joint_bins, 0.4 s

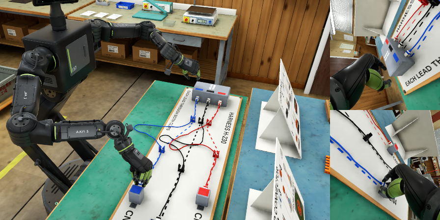R joints 61 60 -70 94 42 -61 32, 563 -386 52, 2 -30 -96, 100 7 -1, 4, tips 15 34 124, 16 60 126, 7 45 63, -10 43 56, -22 42 51. L joints 77 52 -83 103 32 -84 44, 563 333 126, 4 53 -85, -100 0 -5, 19, tips 15 -23 125, 15 -71 125, 6 -43 74, -10 -40 66, -22 -39 60. Torso joints 415. Base. Camera 881 -1071 884, -26 78 -56, 94 33 2

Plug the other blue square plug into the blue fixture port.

129 128 128 128 129 127 127 55 128 119 128 127 138 127 128 128 131 128 127 131 129 126 130 128 128 128 128 128 128 128 50 128 128 128 128 128 128 128 128 128 128 128 128 128 128 128 128 128 128 128
